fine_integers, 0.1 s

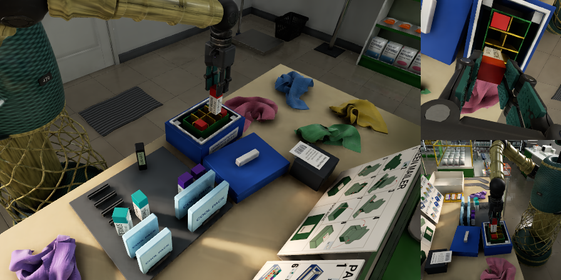R 799 98 241, 0 0 -100, -89 45 0, 35. Base. Camera 968 -676 756, -16 70 -69, 96 28 6
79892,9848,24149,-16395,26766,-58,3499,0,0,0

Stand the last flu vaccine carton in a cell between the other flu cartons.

79917,9828,23524,-16397,26768,-58,2908,-1,1,3
